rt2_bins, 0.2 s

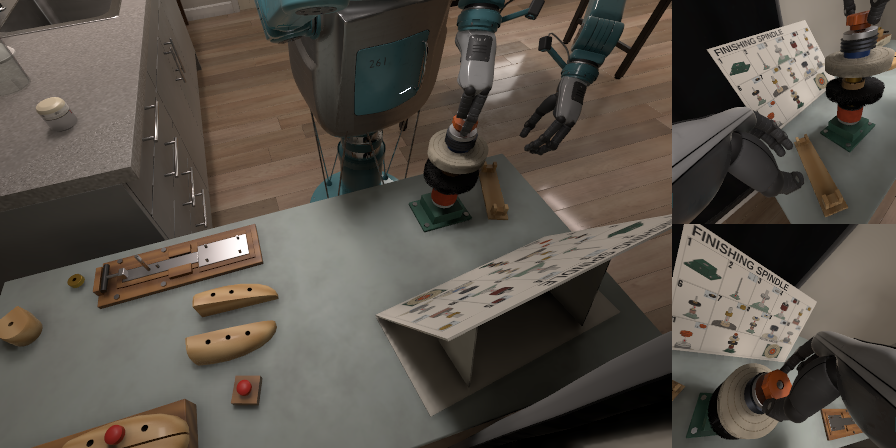R 483 -50 262, 0 -1 -100, 77 -64 0, 26, tips 15 19 124, 15 74 125, 7 45 63. L 482 162 131, -20 -41 -89, -90 44 0, 33, tips 15 -23 124, 23 -71 125, 7 -71 125. Base. Camera 865 -467 661, -56 22 -80, 43 90 -5

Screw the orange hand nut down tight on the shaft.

0 128 128 128 129 129 190 177 128 125 128 128 130 128 128 128 129 128 128 128 128 128 128 166 128 128 128 128 128 128 128 128 128 128 128 128
